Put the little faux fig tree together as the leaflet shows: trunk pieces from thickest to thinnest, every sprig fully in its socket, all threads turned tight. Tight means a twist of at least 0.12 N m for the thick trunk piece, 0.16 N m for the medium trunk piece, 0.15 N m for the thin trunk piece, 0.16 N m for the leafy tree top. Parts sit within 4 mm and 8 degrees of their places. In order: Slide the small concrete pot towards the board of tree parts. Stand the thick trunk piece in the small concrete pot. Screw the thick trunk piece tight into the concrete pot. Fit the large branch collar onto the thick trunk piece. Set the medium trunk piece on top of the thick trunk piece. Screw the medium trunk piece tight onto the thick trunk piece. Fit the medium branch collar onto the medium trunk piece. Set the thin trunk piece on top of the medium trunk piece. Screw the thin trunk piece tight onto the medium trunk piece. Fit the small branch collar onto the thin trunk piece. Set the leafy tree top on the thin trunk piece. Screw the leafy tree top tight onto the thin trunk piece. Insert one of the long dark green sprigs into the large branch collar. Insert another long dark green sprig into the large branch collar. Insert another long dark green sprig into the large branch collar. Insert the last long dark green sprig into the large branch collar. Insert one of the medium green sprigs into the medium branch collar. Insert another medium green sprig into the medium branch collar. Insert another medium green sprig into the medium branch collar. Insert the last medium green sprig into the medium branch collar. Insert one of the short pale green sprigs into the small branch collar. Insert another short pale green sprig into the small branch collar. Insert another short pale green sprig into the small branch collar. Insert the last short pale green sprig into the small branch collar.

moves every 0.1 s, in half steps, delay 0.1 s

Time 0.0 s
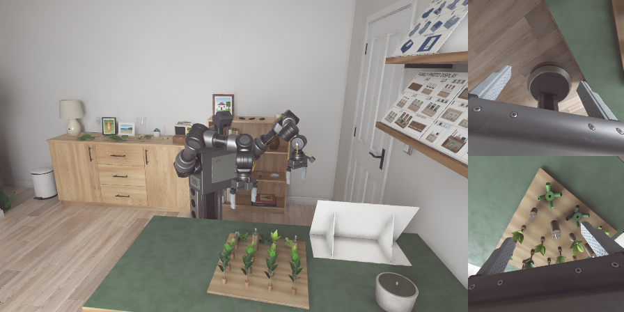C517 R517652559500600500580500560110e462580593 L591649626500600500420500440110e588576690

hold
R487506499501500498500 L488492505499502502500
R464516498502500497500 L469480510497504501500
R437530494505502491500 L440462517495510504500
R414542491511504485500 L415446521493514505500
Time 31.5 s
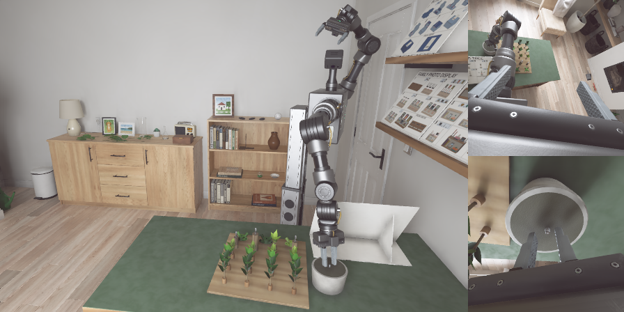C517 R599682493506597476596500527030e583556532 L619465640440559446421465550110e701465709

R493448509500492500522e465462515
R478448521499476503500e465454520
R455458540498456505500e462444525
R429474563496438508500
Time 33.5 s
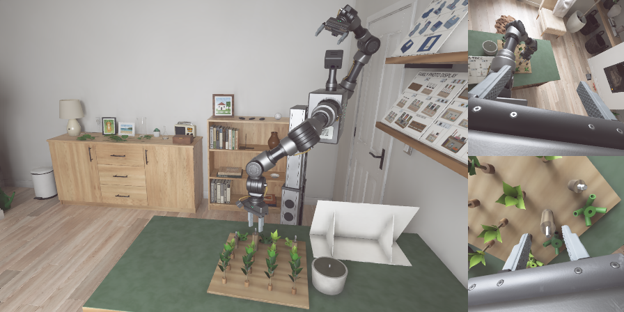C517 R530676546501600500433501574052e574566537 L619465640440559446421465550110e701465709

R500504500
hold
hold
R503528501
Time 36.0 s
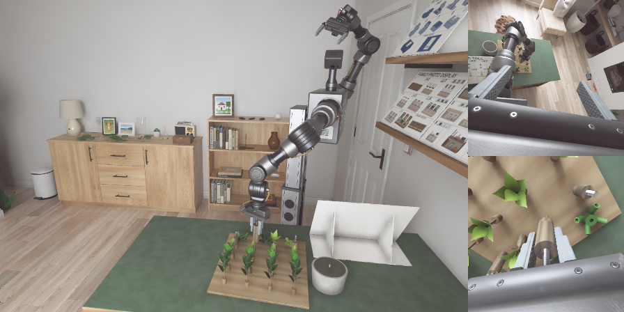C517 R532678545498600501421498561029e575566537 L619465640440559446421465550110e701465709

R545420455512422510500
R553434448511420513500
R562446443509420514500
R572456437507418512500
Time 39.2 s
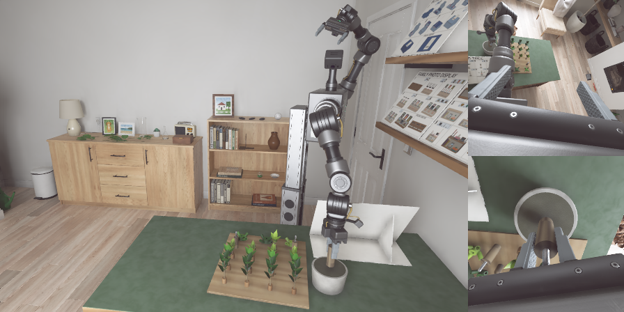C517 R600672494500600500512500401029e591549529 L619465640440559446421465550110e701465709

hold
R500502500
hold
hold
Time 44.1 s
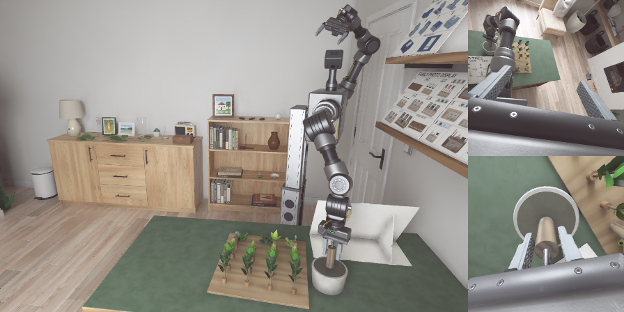C517 R600674494500600500413500550040e587553530 L619465640440559446421465550110e701465709

R500500500500378500500
R500500500500378500500
R500498500500376500500
R500498500500374500500e509492497 Le500498500
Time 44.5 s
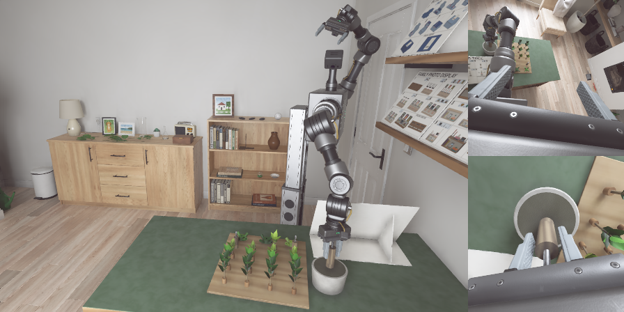C517 R600674494500600500406500465040e587553530 L619465640440559446421465550110e701465709

R500498500500376500500
R499500503500376500500
R503500501499376498500
R500500500500376500500
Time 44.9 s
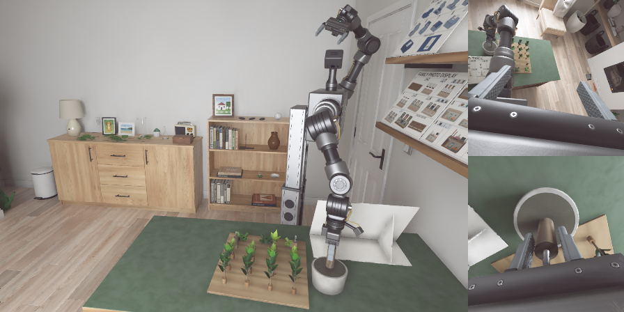C517 R600674494500600500467500405040e589552530 L619465640440559446421465550110e701465709

R500500500500376500500
R500500500500378500500
R501498502500394500460
R501498502500474500500
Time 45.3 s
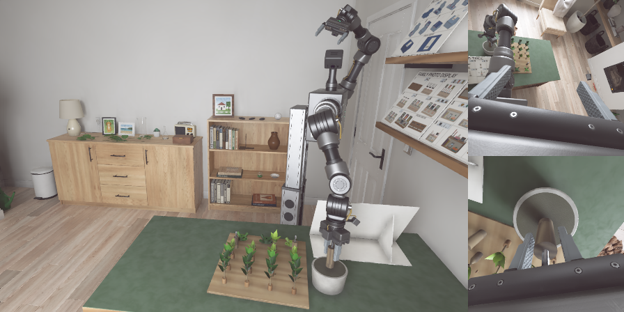C517 R600674494500600500551500414040e590551529 L619465640440559446421465550110e701465709

R500498500500566500500
R500500500500616500500
R500500500500626500500
R500500500500626500500
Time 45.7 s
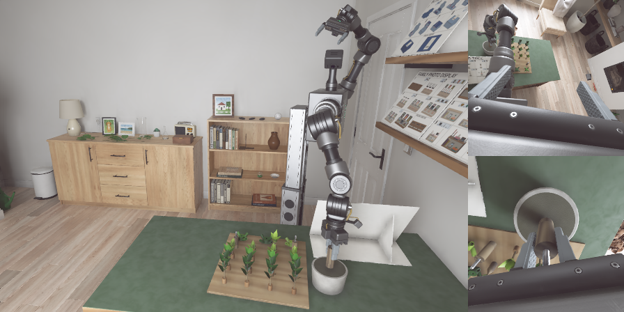C517 R600674494500600500511500401029e590552529 L619465640440559446421465550110e701465709

R500500500500628500500
R500500500500628500500
R500500500500626500500
R500500500498626501500
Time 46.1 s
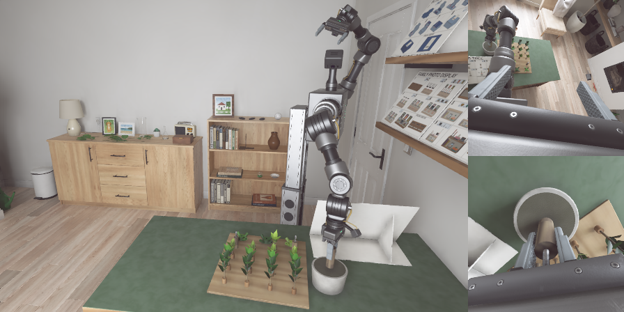C517 R600674494500600500429500430029e588553530 L619465640440559446421465550110e701465709

R501500502498626501500
R501500502500626500500
R501500502498626501500
R503500501498626501500
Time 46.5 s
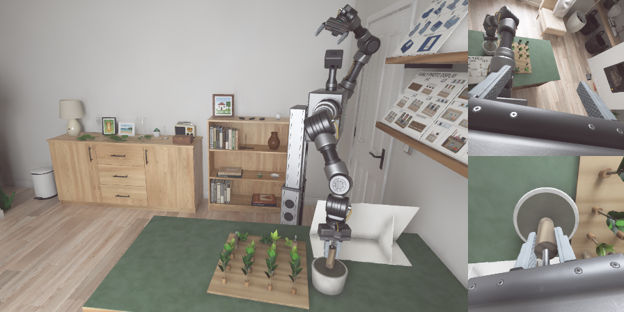C517 R600674494500600500401500512029e587553530 L619465640440559446421465550110e702465709

R503500501500628500500
R503500501500626500500
R503500501500624500500
R503500501500626500500
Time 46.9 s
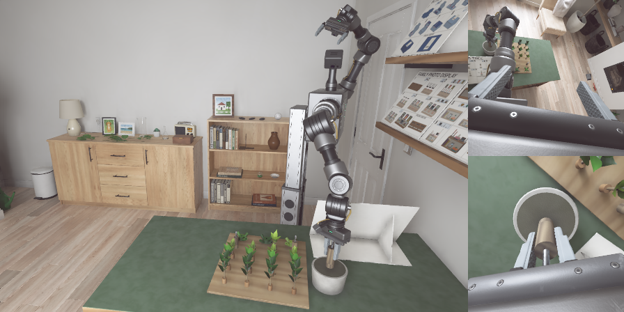C517 R600674494500600500448500585029e587553530 L619465640440559446421465550110e702465709

R503500501500626500500
R503500501500626500500
R502500499500626500500
R502500499500626500500
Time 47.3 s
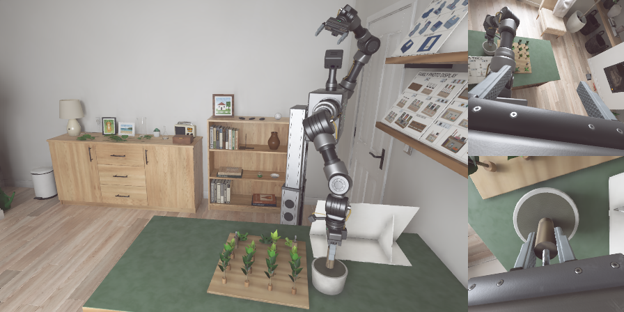C517 R600674494500600500534500594029e587553530 L619465640440559446421465550110e701465709

R502500499500626500500
R504500499500626500500
R502500499500626500500
R502500499500626500500
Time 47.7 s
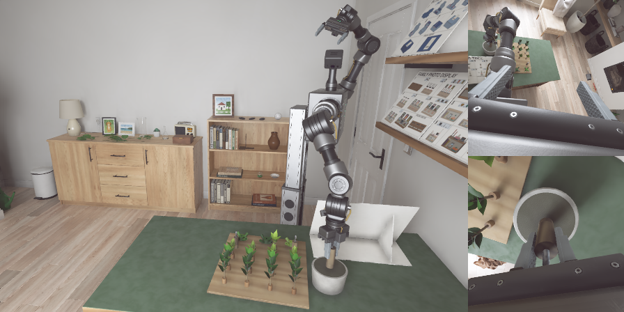C517 R600674494500600500595500533029e586554530 L619465641440559446421465550110e701465709

R502500499500618500500
R502500499500576500500
R502500499500530500500
hold
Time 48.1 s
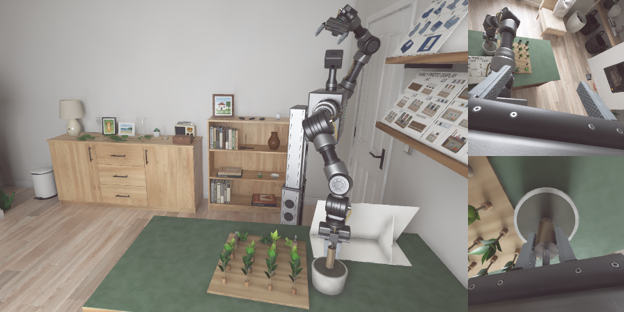C517 R600674494500600500594500467029e586554531 L619465641440559446421465550110e701465709

hold
R502500499500450500511
R502500499500400500500
R502500499500376500500
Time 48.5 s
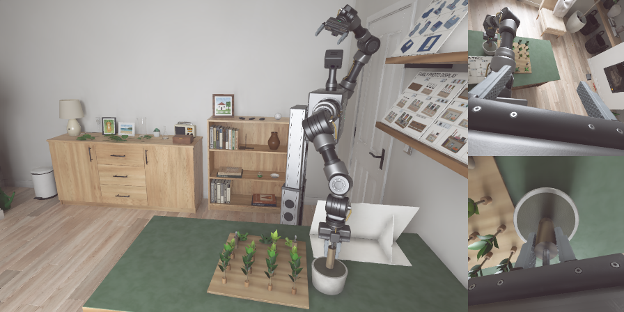C517 R600674494500600500599500487034e586554531 L619465641440559446421465550110e701465709

R498500501501374502500
R498500501500372500500
R500500500500374500500
R500498500500376500500
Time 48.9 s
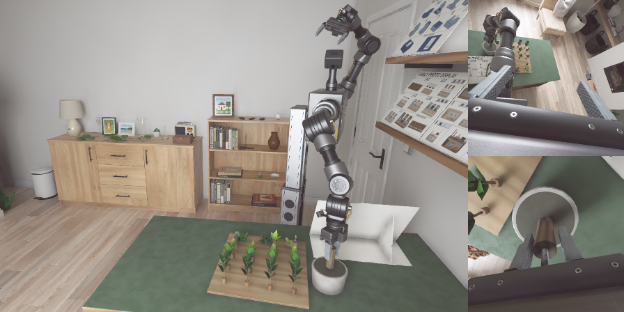C517 R600674494500600500571500570040e586554530 L619465640440559446421465550110e701465709

R498500501500376500500
R500500500500372500500
R500500500500372500500
R500498500498374501500
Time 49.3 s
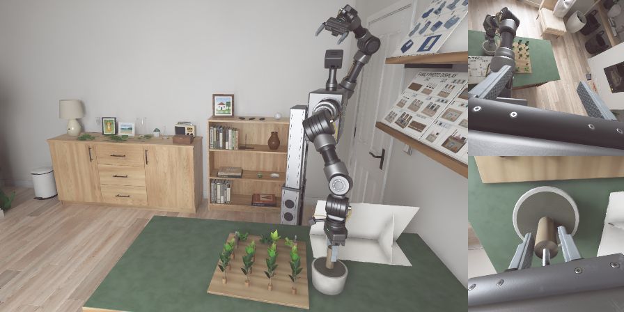C517 R600674494500600500490500599040e586554530 L619465640440559446421465550110e701465709

R500498500498376501500
R501498502500374500500
R501500502500374500500
R500500500500374500500
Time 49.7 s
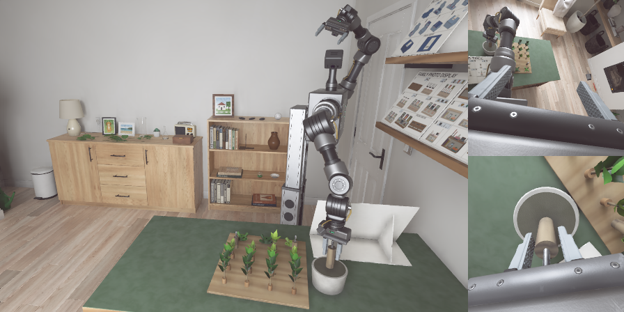C517 R600674494500600500416500554040e587553530 L619465640440559446421465550110e701465709

R500500500500374500500
R501500502500374500500
R501500502500374500500
R500500500500374500500
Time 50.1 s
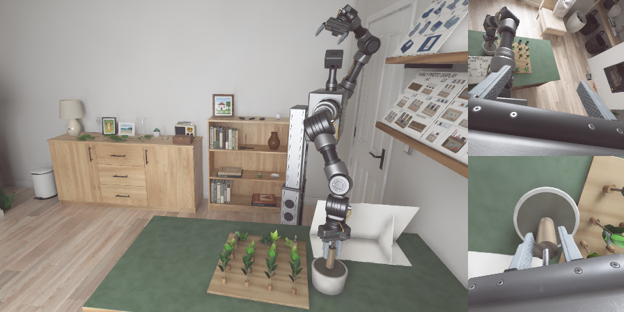C517 R600674494500600500405500468040e587553530 L619465640440559446421465550110e701465709

R500500500500374500500e507496497 Le499500498
R500500500500374500500
R500500500500374500500
R502498499500374500500
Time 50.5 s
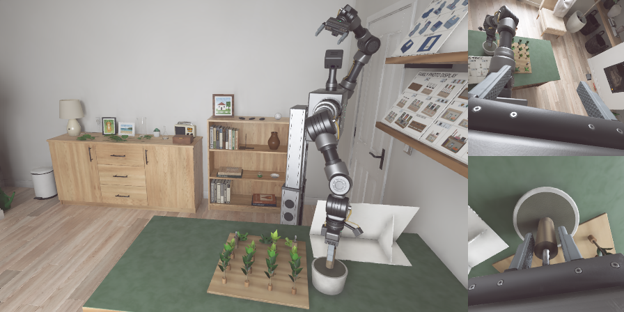C517 R600674494500600500465500406040e588553530 L619465640440559446421465550110e701465709

R500498500500374500500
R501498502500374500500
R501500502500390500460
R500500500500474500500
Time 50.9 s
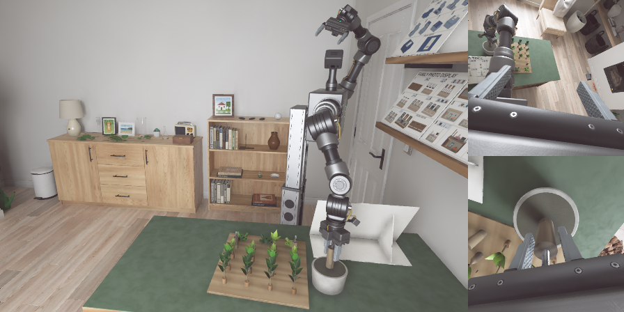C517 R600674494500600500551500414040e589552529 L619465640440559446421465550110e701465709

R498500501500564500500
R500500500500616500500
R502500499500628500500
R502500499499628498500
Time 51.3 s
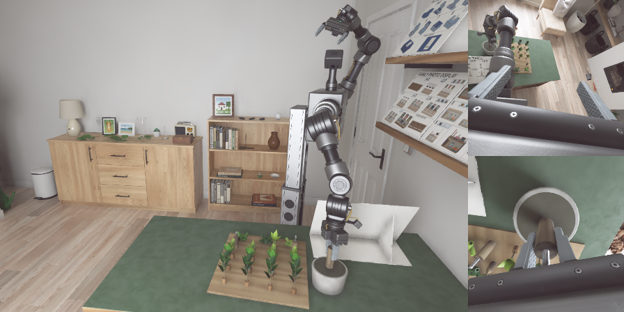C517 R600674494500600500511500401029e589553530 L619465640440559446421465550110e701465709

R502500499500626500500
R502500499500626500500
R502500499498626501500
R500500500498628501500
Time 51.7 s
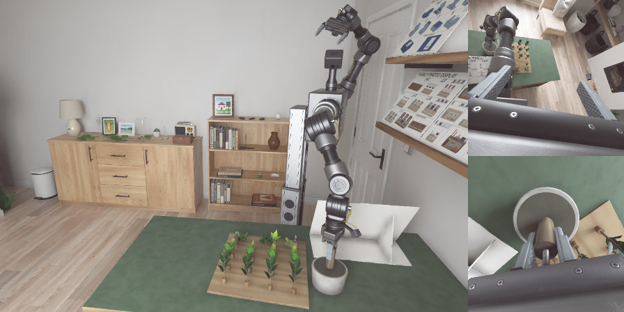C517 R600674494500600500429500430029e588553530 L619465641440559446421465550110e701465709

R500500500500626500500
R502500499500626500500
R502500499498626501500
R502500499498626501500
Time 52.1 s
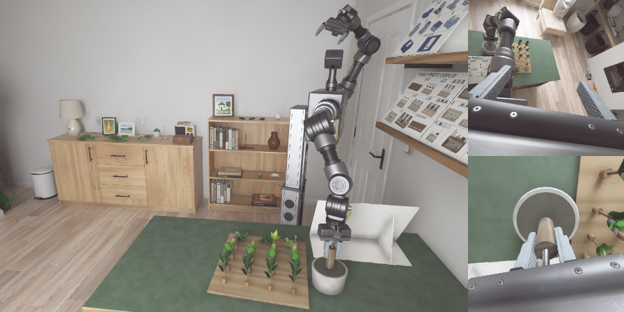C517 R600674494500600500401500512029e587554530 L619465641440559446421465550110e701465709

R502500499500626500500
R502500499500626500500
R502500499500628500500
R502500499500628500500
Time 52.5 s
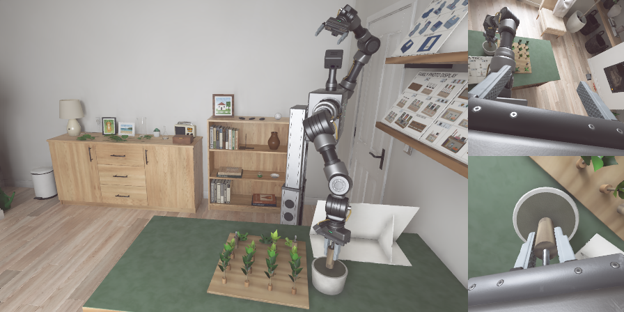C517 R600674494500600500447500585029e587554530 L619465641440559446421465550110e701465709

R502500499500626500500
R502500499500624500500
R502500499500626500500
R502500499500626500500
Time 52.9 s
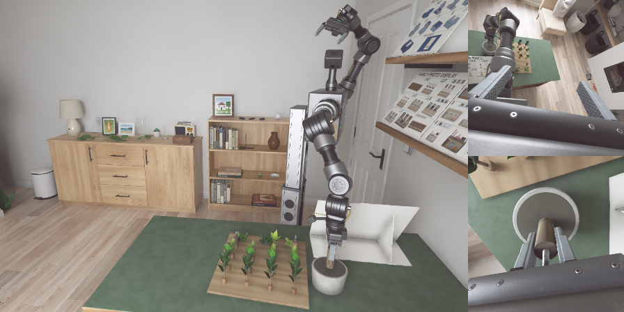C517 R600674494500600500533500594029e587554530 L619465641440559446421465550110e701465709

R502500499500626500500
R502500499500626500500
R502500499500628500500
R502500499500626500500
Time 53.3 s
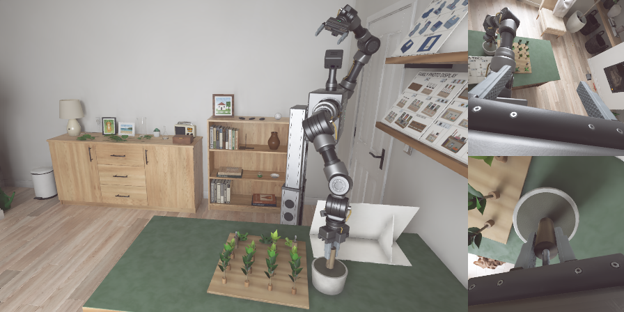C517 R600674494500600500594500533029e586554531 L619465641440559446421465550110e701465709

R502500499500618500500
R502500499500576500500
R502500499500532500500
hold
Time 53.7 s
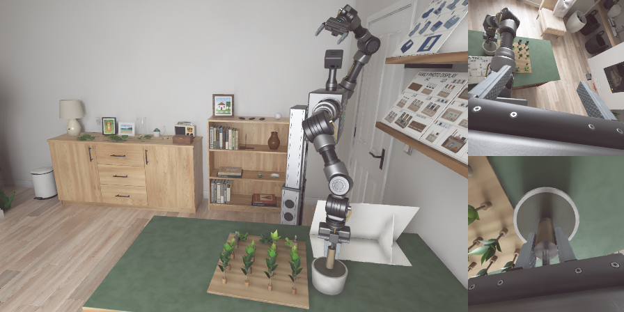C517 R600674494500600500594500467029e586555531 L619465641440559446421465550110e701465709

hold
R502500499500450500511
R502500499500400500500
R500500500500374500500
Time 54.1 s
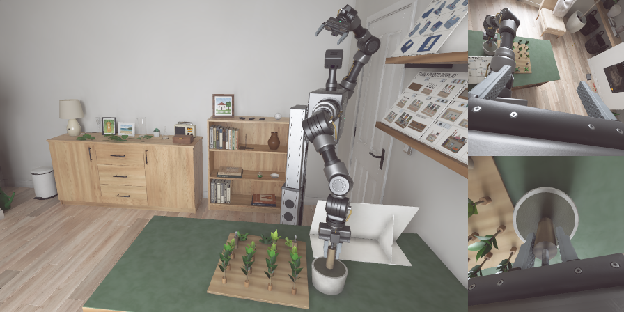C517 R600674494500600500599500487039e586555531 L619465641440559446421465550110e701465709

R500500500500374500500
R500498500500372500500
R499498503500372500500
R499498503501374502500
